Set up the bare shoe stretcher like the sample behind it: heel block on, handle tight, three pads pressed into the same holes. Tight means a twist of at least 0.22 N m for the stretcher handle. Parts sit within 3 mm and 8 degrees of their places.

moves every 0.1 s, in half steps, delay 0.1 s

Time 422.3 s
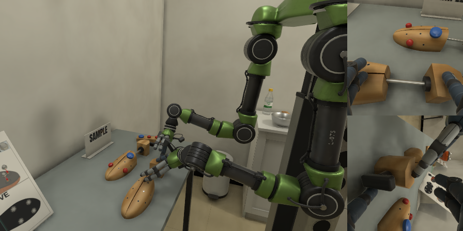C518 R492619464471541413496409459088t500447646i512553646m488553647e591595491 L487616435421556525531501595116t500567646i512433647m488434647e606594376

R546496485 Lt500497500m500507502
R541480487t500498500
R532468488
R515456493t500501500
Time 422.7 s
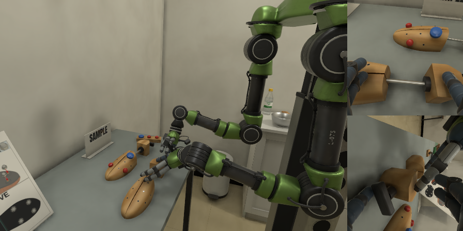C518 R499619462471541413496409458093t500442645i512553646m488553647e598595490 L487616435421556524530501595116t500567645i512433647m488434647e606594376

R503452499t500503500 Lm500506501
R486454503t500505500 Lt500497501
R472462507t500506501
R462476512t500506501
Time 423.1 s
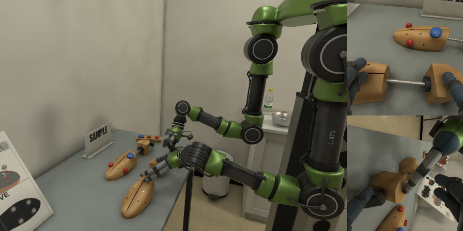C518 R500612461471541413496409459094t500442645i512553646m488553647e598595490 L487617435421556524530501595116t500567645i512433647m488434647e606594376

R455490513t500505501 Lt500497502
R454506515
R457522512 Lm500505502
R469536510t500499500
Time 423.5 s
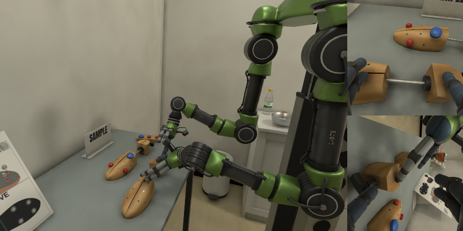C518 R494609463472541413496409459087t500449646i512553646m488553647e590595491 L487616435421556525530501595116t500567646i512433647m488434646e606594376

R481544506t500497500 Lt500498501
R497548501
R512546496t500494499
R529536491t500494499 Lt500498500m500504501
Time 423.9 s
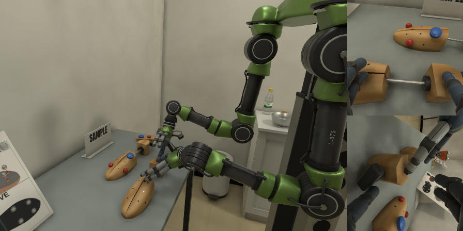C518 R490616464471541413496409459086t500450646i512553646m488553647e588595491 L487616435421556525530501595116t500567646i512433647m488434647e606594376

R539524487
R544510484t500496500
R546498485t500497500
R539488487t500498500
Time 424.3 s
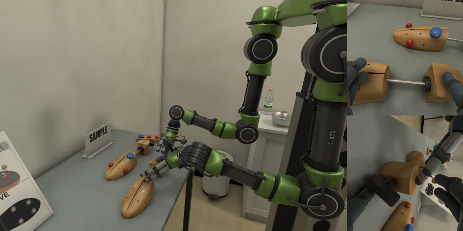C518 R495620462471541413496409459090t500445645i512553646m488553647e594595490 L487616435421556524530501595116t500567646i512433647m488434647e606594376

R529482489 Lm500504501
R517484494t500501500 Lm500503501
R508490496
Rt500503500 Lt500499501
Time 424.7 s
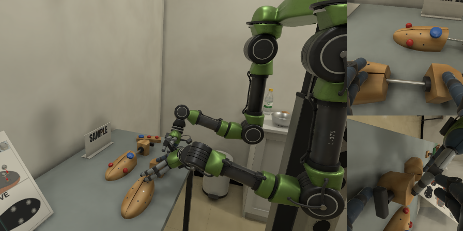C518 R500618461471541413496409458094t500442645i512553646m488553647e599595489 L487616435421556524530501595116t500567645i512433647m488434647e606594376

Rt500504500
Rt500504500
Rt500505501 Lt500499500
hold
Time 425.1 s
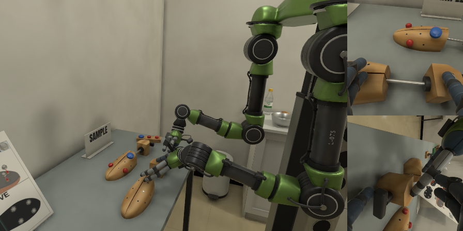C518 R501618461471541413496409459092t500443645i512553646m488553647e599595489 L487616435421556525530501595116t500567646i512433647m488434647e606594376

R500498500t500505501 Lm500502500
R503484497
R508470496500502500500
R503456497
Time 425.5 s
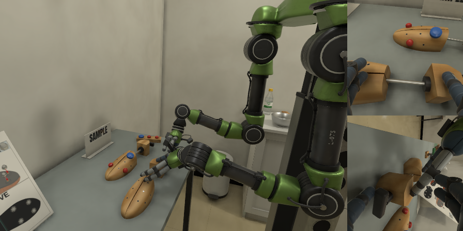C518 R501617461471541413496409459091t500445645i512553646m488553647e599595489 L487616435421556525530501595116t500567646i512433647m488434647e606594376

R496450501t500505500
R483452505
R473462509 Lm500502501
R469478510 Lt500500501
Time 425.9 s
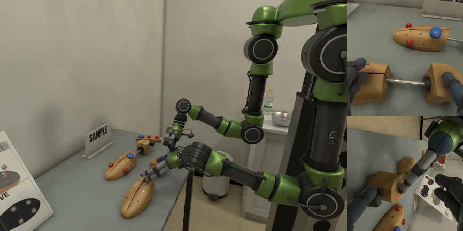C518 R500610460470541414495409459088t500448645i512553646m488553647e598595490 L487617435421556525530501595116t500567645i512433647m488434646e606594376

R468494512t500501500
R471506509t500499500 Lt500499500
R476510508 Lt500500499
R481514506t500497500 Lm500501501
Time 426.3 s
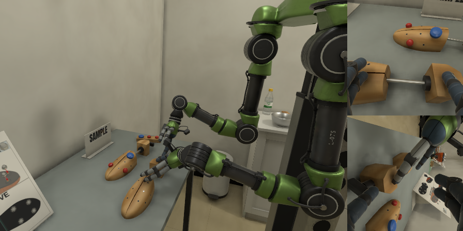C518 R496607462471541413495409459085t500450645i512553646m488553647e592595491 L487616435421556525530501595116t500567646i512433647m488434647e606594376

R483516505t500495500
R486518503t500493500
R489520502t500492500
Rt500490500 Lm500501500
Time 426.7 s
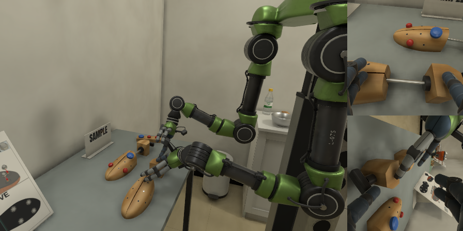C518 R493609463471541414495409459083t500453646i512553646m488553647e590595491 L487616435421556524530501595116t500567645i512433647m488434647e606594375

Rt500488499 Lt500501501
Rt500485499
Rt500483498
Rt500482498 Lt500501500
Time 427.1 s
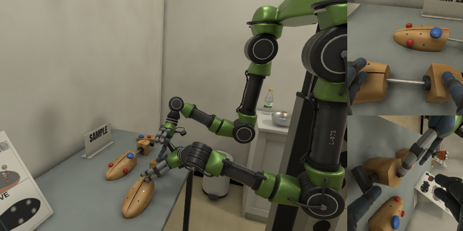C518 R492610464470541414495409458081t500454646i512553646m488553647e589595491 L487616435421556524530501595116t500567646i512433647m488434647e606594376

Rt500481498
Rt500480497
Rt500479497 Lt500501499
Rt500478496
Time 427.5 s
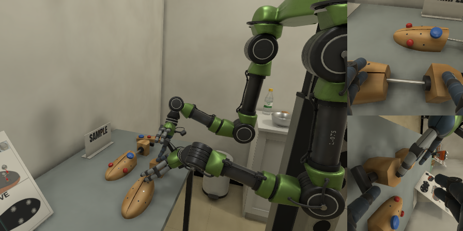C518 R492610464470541414496409458083t500452646i512553646m488553647e589595491 L487616435421556524530501595117t500567646i512433647m488434647e606594376

R501506498t500477496 L507502498m500500501
R503496499498498499500t500476496 L511478498m500500501
R505486504 L517456495m500501500
R510480514t500477495 L517436495m500500499
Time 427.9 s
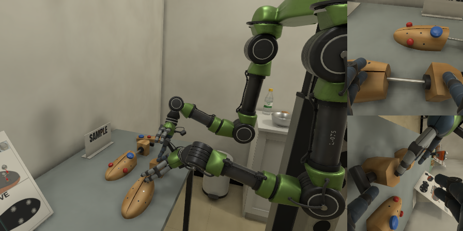C518 R492609463471541414496409458087t500449646i512553646m488553647e589595491 L488616435421557524530501595118t500568645i512433647m488434647e607594375

R514470526500498500500 L517444495
R515458535t500486496 L511464498
R514448531t500502500
R510442521t500515503
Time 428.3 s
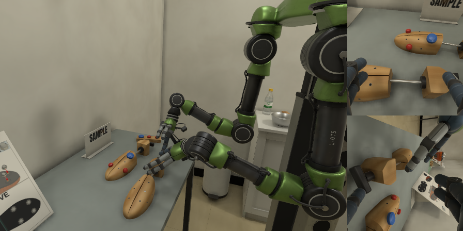C518 R493605466471541413496409459108t500428642i512553646m488553647e588595491 L490608434422557524530501595117t500568645i512433647m488434646e608594375

R505454508t500516503
R504472501t500511502
hold
Rt500503501
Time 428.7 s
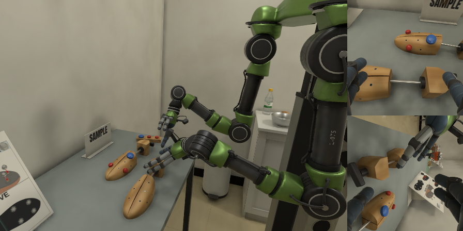C518 R494597469472541413497409458092t500443645i512553646m488553647e586595492 L490607434422557524530501595118t500568645i512433647m488434646e608594375

R502498501
hold
hold
Rt500496501i500504501m500504501
Rt500489501i500511501m500511501
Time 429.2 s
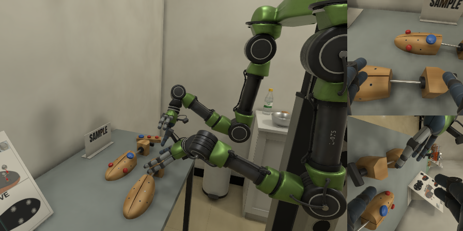C518 R494596469472541413497409459090t500446646i512553646m488553647e585595492 L490607434422557524530502595118t500568645i512433647m488434646e608594375

Rt500485501i500514501m500514501
Rt500484499i500514500m500514500
Ri500511499m500511499
Ri500506499
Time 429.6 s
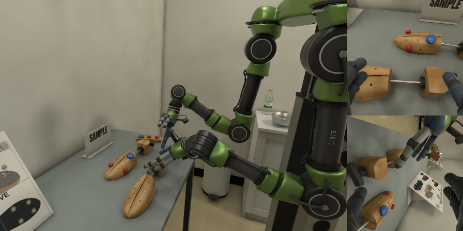C518 R494596469472541413497409459125t500428646i512570647m488570647e585595492 L490607434422557524530502595118t500568645i512433647m488434646e608594375

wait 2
R498502510505500504500t500505500i500495500m500495500
R494504521509502510500t500512500i500488500m500488500
R491506531514502514500t500511500i500488500m500488500
R490506533517504517500t500511500i500489500m500489500
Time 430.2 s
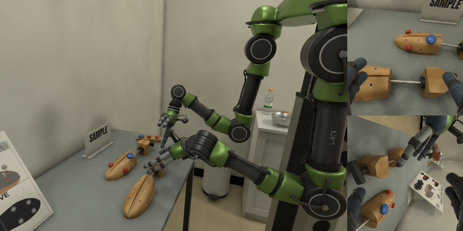C518 R494597471471542414498410457120t500431646i512568647m488568647e585595492 L490607434422557524530501595118t500568645i512433647m488434646e608594375

R488508538520502516500t500511500i500489500m500489500
R488508545524502515500t500511500i500489500m500489500
R486510550527500514500t500510500i500489500m500489500
R485510554529500515500t500511498i500489497m500489498
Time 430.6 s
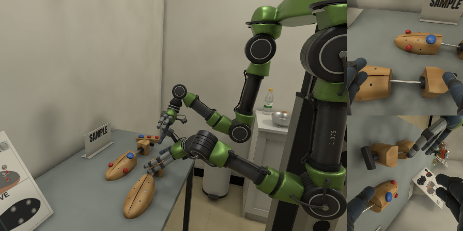C518 R492598477466548419505415447091t500445646i512553647m488553647e586595492 L490607434422557524530502595118t500568645i512433647m488434646e608594375

R484510556529498513500t500511494i500489493m500489493
R484510556530498511500t500512489i500488487m500488488
R484510556531498507500t500512486i500488487m500488486
R484512556532498505500t500511489i500489491m500489490
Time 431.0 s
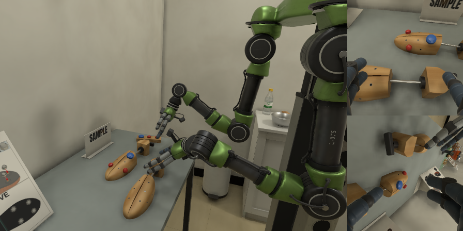C518 R489600485463557426511424436065t500458642i512540642m488540642e585595493 L490607434422557524530502595118t500568645i512433647m488434646e608594375

R484512556533496503500t500511494i500490496m500490495
R484514556531496503500t500510498i500491499m500491499
R484514556530496500500t500506500i500494500m500495500
R484514556530496498500t500501500i500499500m500499500
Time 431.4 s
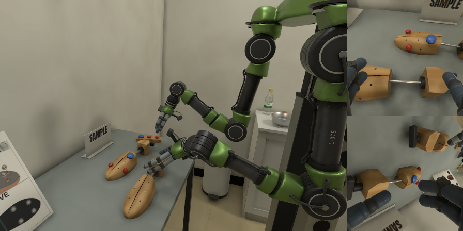C518 R486603496463569438515439423034t500474630i512525631m488525631e582594494 L490607434422557524530502595118t500568645i512433647m488434646e608594375

R484514556531496496500t500503499i500497499m500497499
R485514554529496496500t500502500i500498500m500498500
R483514553530496494500t500504498i500497499m500497499
R483514553530494494500t500507497i500494498m500495498
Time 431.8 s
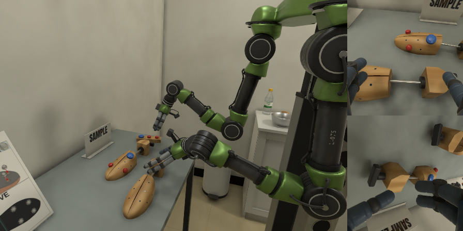C518 R483606505465579450516452414027t500478629i512521631m488522630e578594495 L490607434422557524530502595118t500568645i512433647m488434646e608594375

R483516553531494492500t500500501i500501500m500499500
R485518554529494489500t500498502i500502501m500501501
R483518553529494489500
R483518553530494488500
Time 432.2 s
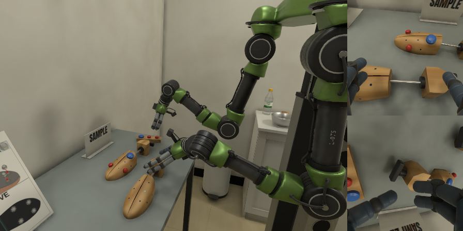C518 R480609515471588462517466408023t500480629i512520630m488519630e573593497 L490607434422557524530502595118t500568645i512433647m488434646e608594375

R483518553530494488500
R483520551531492486500
R482522549531492484500
R482524544531492484500
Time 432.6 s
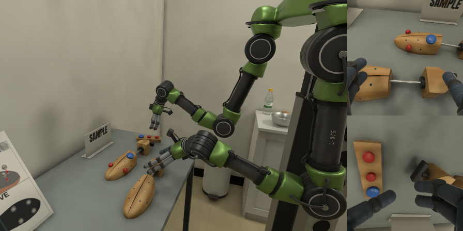C518 R477612524479595476519480404025t500479630i512521631m488520630e568591498 L490607434422557524530502595118t500568645i512433647m488434646e608594375

R482524543531492484500
R483524541531490484500
R486520533526492486500
R489516526522492487500
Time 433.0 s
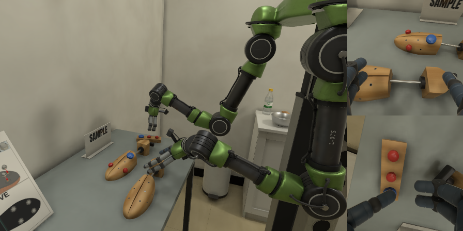C518 R474617532489599492523495403025t500479630i512521631m488520630e563590498 L490607434422557524530502595118t500568645i512433647m488434646e608594375

R489514517519494490500
R493514514518494492500
R495510509513496494500
R498504506
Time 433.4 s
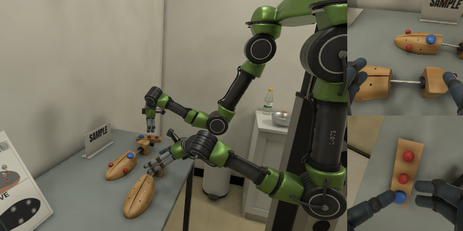C518 R473620536496600504527505404025t500479630i512521631m488520630e560589498 L490607434422557524530502595118t500568645i512433647m488434646e608594375

hold
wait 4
R503498497
hold
hold
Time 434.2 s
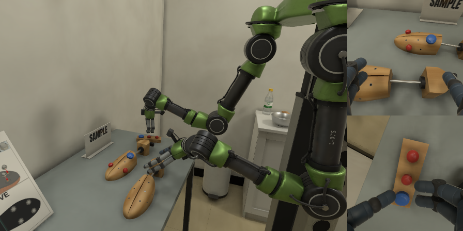C518 R472620537498600507528507404025t500479630i512521631m488520630e560589498 L490607434422557524530502595118t500568645i512433647m488434646e608594375

R503498499
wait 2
R504520499
R504540499
R504554501
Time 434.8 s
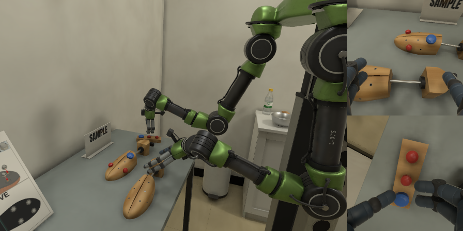C518 R473622537498600507528507404025t500479630i512521631m488520630e560589498 L490607434422557524530502595118t500568645i512433647m488434646e608594375

R502550501
R502540501
R503528499
R503516499
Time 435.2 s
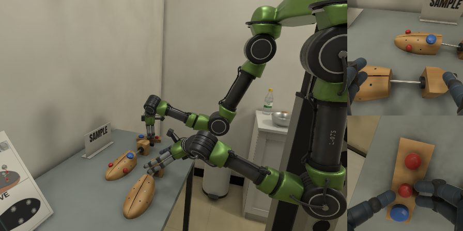C518 R473630537498600507528507404025t500479630i512521631m488520630e562590497 L490607434422557524530502595118t500568645i512433647m488434646e608594375

hold
hold
hold
Rt500505500i500496501m500496501
hold
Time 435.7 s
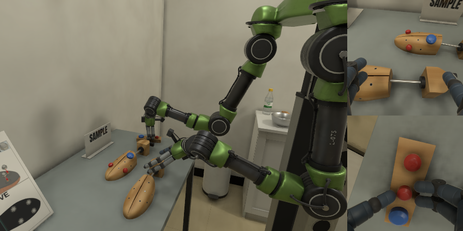C518 R473631537498600507528507404024t500479630i512520630m488520630e562590497 L490607434422557524530501595118t500568645i512433647m488434646e608594375

Rt500505500i500496501m500496501
Rt500500499i500496501m500495501
Ri500495500m500495500
Rt500502499i500500499m500500499
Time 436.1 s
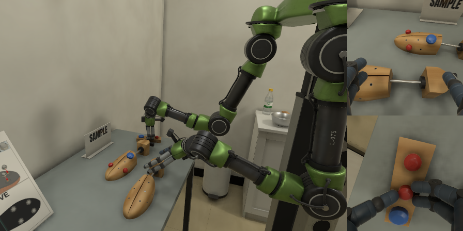C518 R473631537497600507528507404016t500483630i512516630m488516630e562590497 L490607434422557524530501595118t500568645i512433647m488434646e608594375

Rt500505498i500500499m500500499
Rt500506498
Rt500504499i500499500
Ri500498500m500499500
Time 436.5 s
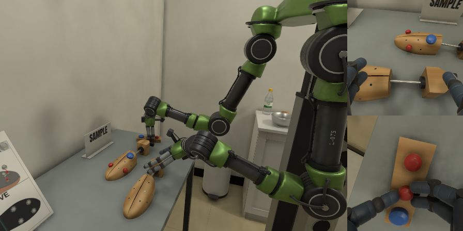C518 R473631537498600507528507404013t500484628i512515629m488514629e562590497 L490607434422557524530502595118t500568645i512433647m488434646e608594375

hold
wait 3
R503496499
R503488499
R503482499
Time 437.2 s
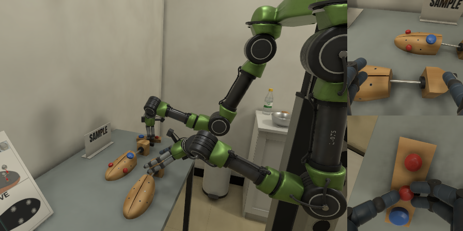C518 R473631537498600507528507404013t500485629i512515629m488514630e562590497 L490607434422557524530502595118t500568645i512433647m488434646e608594375

R503476499
R503474499t500503499i500496499m500497499
R503476499498500499500
R501482496492500497500
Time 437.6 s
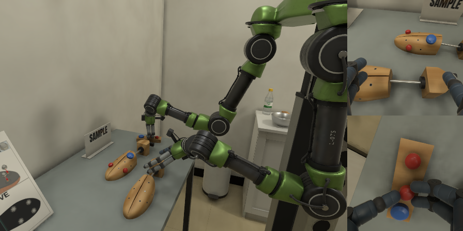C518 R473628537498600507528507404012t500485629i512515630m488515630e562590497 L490607434422557524530502595118t500568645i512433647m488434646e608594375

R500490494485500495500
R501496492479500494500
R501498492477500494500
R502502494482500496500
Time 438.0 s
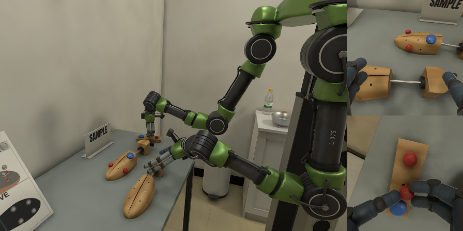C518 R473626536500600500528500404012t500485629i512515631m488514630e560589499 L490607434422557524530502595118t500568645i512433647m488434646e608594375

R503508497
R503514497
R501514498
R501512498
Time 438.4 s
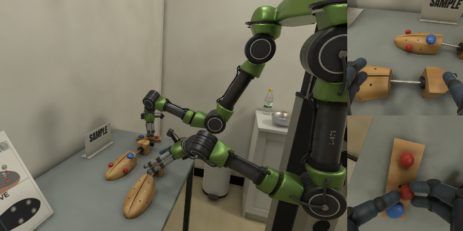C518 R473627535502600493528492404012t500485629i512515631m488514630e558588500 L490607434422557524530502595118t500568645i512433647m488434646e608594375

hold
hold
hold
R503482499500502500500i500496498m500496499 L501502473491506501500
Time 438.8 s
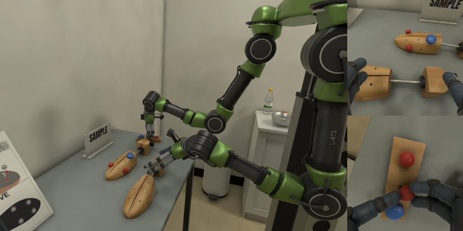C518 R473628535501600493528492404011t500486628i512514630m488514630e558588500 L490607434422557524530501595118t500568645i512433647m488434646e608594375

R503460497499504504500t500506498i500494497m500494497 L502504443482510504500
R501450492500512513500t500507497i500493496m500493497 L503506405470518506500t500499500
R498454487500520523500t500508496m500493496 L505500381464522506500
R498468482500528530500i500492496m500492496 L504488365464522504500
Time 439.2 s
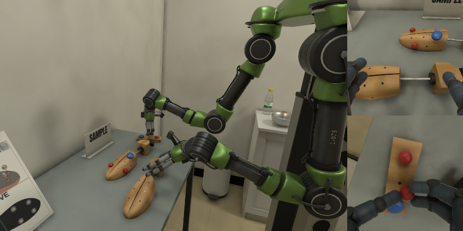C518 R472625535500600492526492404011t500486628i512514630m488514630e558588500 L490608429422558523534507594118t500568645i512433647m488434646e609594376

R495476479500532536500 L503472363471520502500
R491480478497534537500t500507497 L498444376487514500500
R492482476496534539500 L495416398506506496500
R492482476495532538500 L493392444524498494500
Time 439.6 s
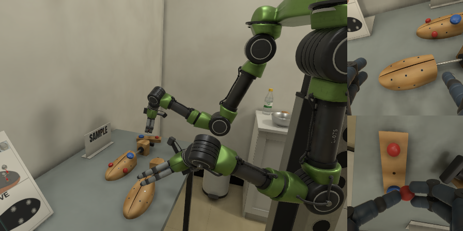C518 R471619532482598494512496401010t500486628i512514630m488514630e564590498 L490605408423559523544525586116t500567645i512433647m488434646e607594380

R492482474495532538500 L491382488535492491500
R492482474492532540500 L496394524535492491500
R491482473489530541500 L498416540531492492500
R491482471488530540500 L501448532521496495500
